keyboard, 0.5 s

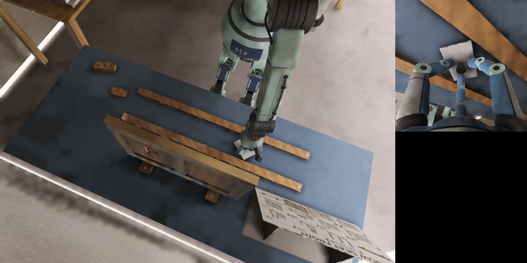R 236 993 343, -1 100 0, -95 -1 32, 31, tips 0 -24 146, 20 12 147, -21 12 146. Base. Camera 1026, 3 92 38, 100 -3 0

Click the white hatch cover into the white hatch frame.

> f3 x8 thumb 0 4 0 index -4 -3 0 middle 4 -2 0
